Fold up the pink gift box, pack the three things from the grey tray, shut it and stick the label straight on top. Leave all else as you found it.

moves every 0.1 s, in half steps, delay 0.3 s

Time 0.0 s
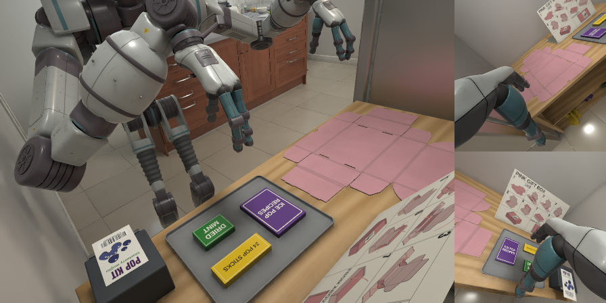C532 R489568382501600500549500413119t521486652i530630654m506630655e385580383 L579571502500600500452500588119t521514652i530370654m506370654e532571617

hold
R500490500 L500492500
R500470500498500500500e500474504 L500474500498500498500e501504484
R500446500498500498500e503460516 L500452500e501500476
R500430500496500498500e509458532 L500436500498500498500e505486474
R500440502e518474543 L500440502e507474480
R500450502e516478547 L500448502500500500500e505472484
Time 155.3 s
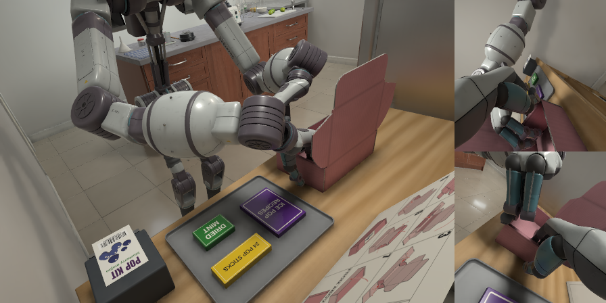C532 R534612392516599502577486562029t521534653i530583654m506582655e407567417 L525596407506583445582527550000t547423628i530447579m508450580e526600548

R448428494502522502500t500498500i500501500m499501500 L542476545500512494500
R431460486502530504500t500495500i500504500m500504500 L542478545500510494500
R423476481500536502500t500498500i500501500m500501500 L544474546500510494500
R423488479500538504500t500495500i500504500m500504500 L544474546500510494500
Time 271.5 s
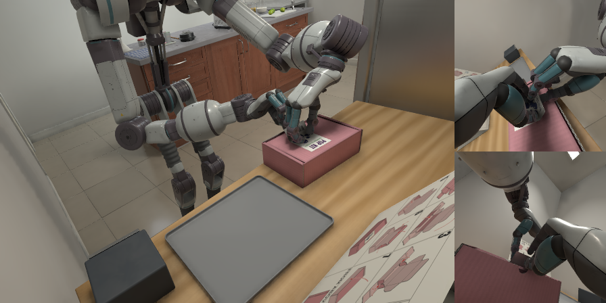C532 R532595425544536418507408462002t522543652i524576655m509554593e392619490 L536598417498600498582502557030t520467653i529418655m506417654e547575534

R489514518t498479502 L496512508t503492499i501506499
R487514520 L496514508i501505499m500502500
R485514525t497479502 L498518508
R477520535t496477501i500502500 L500520508
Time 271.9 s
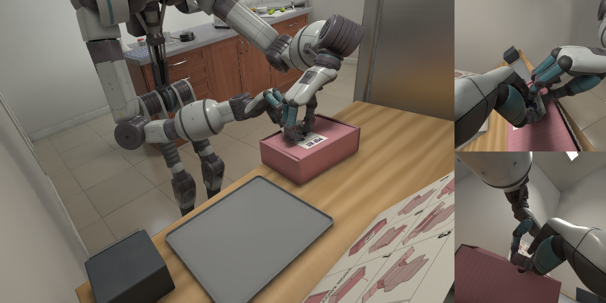C532 R530595428544536418506408463004t523541653i524577655m509554593e391619491 L535598419498600498582503557029t520467653i529418654m506417654e547577537

R464534553496496502500t495478500e447504516 Lt501498500i500499500
R460560555492492508500t493478501e430500503 Lt499500500
R469592535489486516500t491473501i499502500e427494481 Lt495503501i500498501
R486596505489486518500t490465503 Lt496504501i500498500
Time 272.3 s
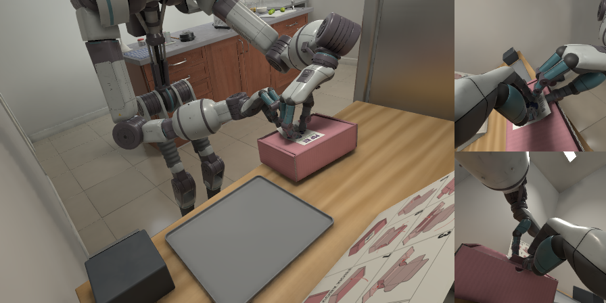C532 R526595433545535418506407463005t526541653i524578655m509554593e386620494 L534596421498600497582503557017t526459652i530422654m506422651e548577538

R509572474492490512500t489449509 Lt498505502i500497501m500497502
R519532465t497480503 L504508498t499506501i500496500m500498501
Rt503512500i501490498 L496508510t501507502i500497501m500498501
Rt505520500i502488498 L489510520t501507501
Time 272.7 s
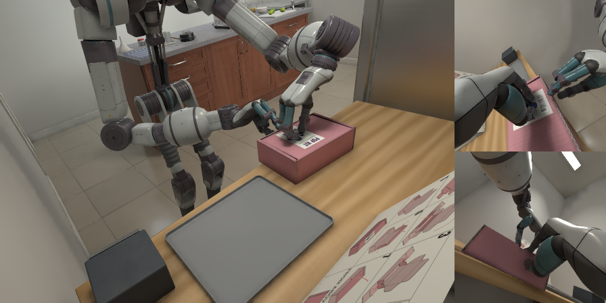C532 R522608438548534419516406470023t519527653i522587656m509554593e376619492 L534599421498600499582502557020t521460652i530421654m506420654e547578538

Rt504516499i502486497 L483510525t502506501m500498500
Ri502485497 L487510518m500499500
Ri503483496 Lt503503501
Ri503482496 Lm500501500
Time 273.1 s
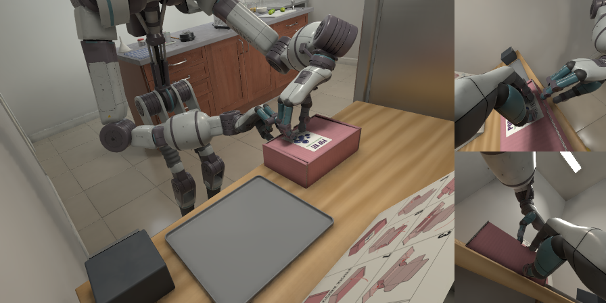C532 R524609435548532419516405472021t520530654i522589656m509554593e377619489 L532598423499600499582502557028t520466653i530417655m506418655e547579540

Ri503481496 L502510502
Ri503480496 L502510502t502501500
R504514500i503479495 Lt503500500
R498508506i503478495
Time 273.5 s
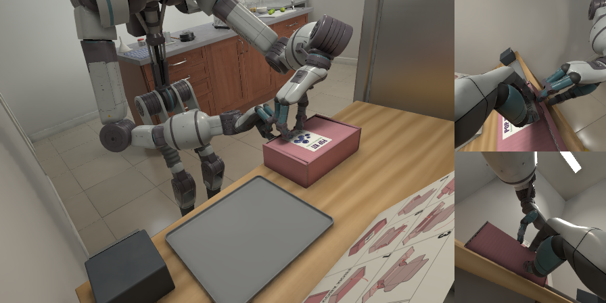C532 R524608434548532419516405472015t521536653i522587656m509554593e377619488 L531598425499600498582502557031t521468654i530417655m506417654e547580542

R489502516i503477494 L502504500t503499500
R477502529i504476494 L502478500t502499500
R467504533i503477493 L504448502500498500500
R453490524i500501500e450494506 L522422511500494500500t499499500
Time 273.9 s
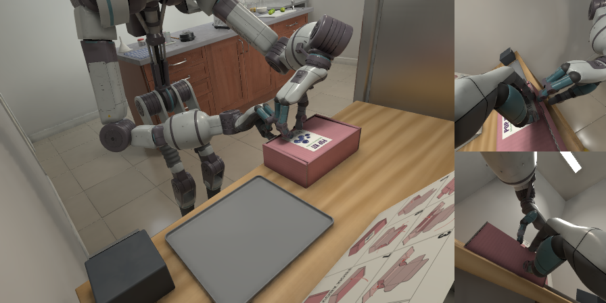C532 R523607435548533419516406472013t521536653i523584656m509554593e376619489 L531598425498600499582502557030t523468653i530417655m506418654e547580542

R440482510i498514504 L541422521500490500500t498499500
R438476490i497516505 L563440532
R441472474 L573454537500496502500
R447466462 L584464541
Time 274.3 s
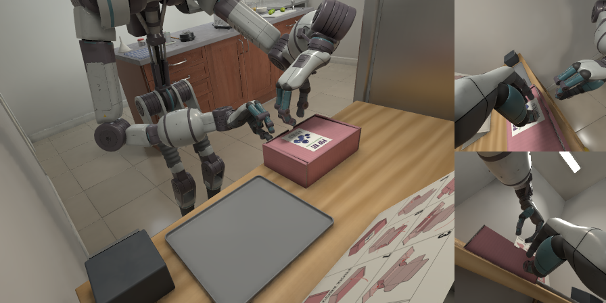C532 R514605440548534419517406471006t522536653i525570652m509554593e367618491 L536585427499600499580502560029t523467653i530417655m506418654e551575542

R447468462i500502500e447482474 L584468541
R447466462i500501500e449480472 L584468541
R445466462e447478474 L582466541
R447464462e449476476 L582466541
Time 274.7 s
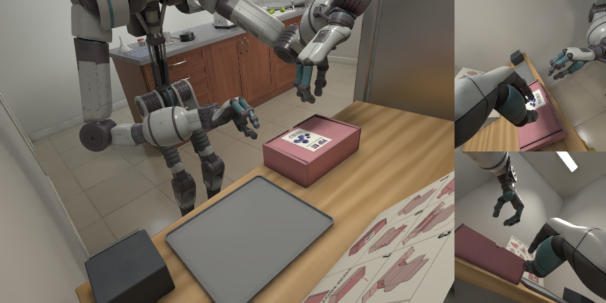C532 R504600435549534419517406471011t522536653i523579655m509554593e358616489 L549577434498600498579503561029t522467653i530417655m506418654e557571546

R451470466 L577470539
R469480477 L551482526
R488494490
hold
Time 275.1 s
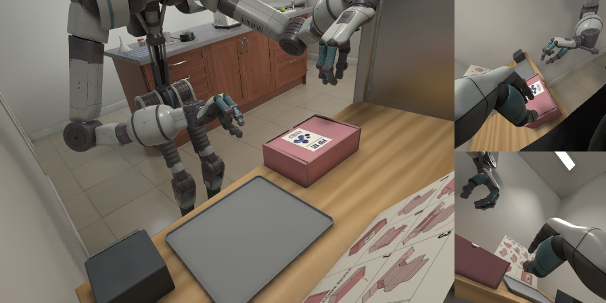C532 R493592427549534419517406471011t522536653i523580655m509554593e348611484 L566570442498600498579503561029t522467653i530417655m506418654e563565551

hold
hold
hold
hold
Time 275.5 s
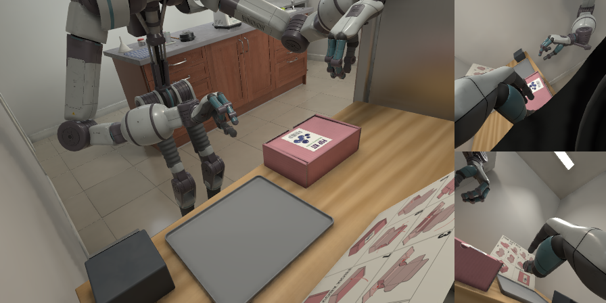C532 R490590425548534419517406471011t522536653i523580655m509554593e344609482 L570568444498600498579503561029t522467653i530417655m506418654e565563552

R498504500 L500506500
hold
hold
hold
hold
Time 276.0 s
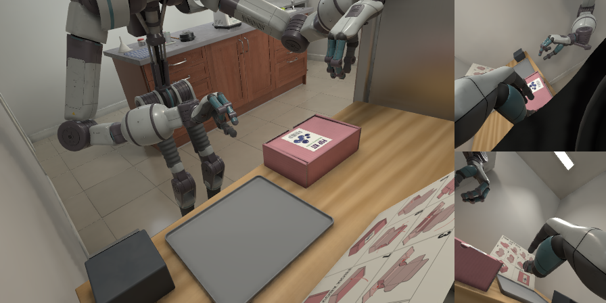C532 R490591425548534419517406471011t522536653i523580655m509554593e344609482 L570569444498600499579502561029t522467653i530417655m506418654e565563552

hold
hold
hold
hold
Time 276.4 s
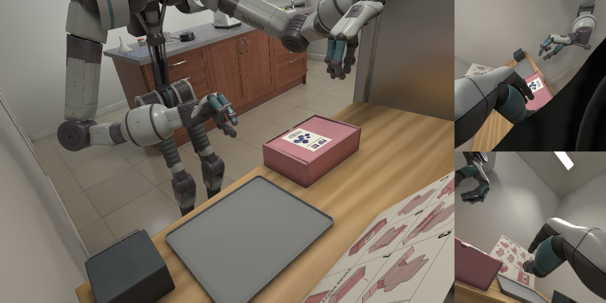C532 R490591425548534419517406471011t522536653i523580655m509554593e344609482 L570569444498600498579502561029t522467653i530417655m506418654e565563552

hold
hold
hold
hold
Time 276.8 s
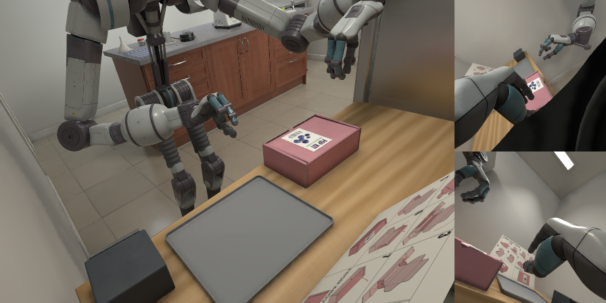C532 R490591425548534419517406471011t522536653i523580655m509554593e344609482 L570569444498600498579502561029t522467653i530417655m506418654e565563552

done
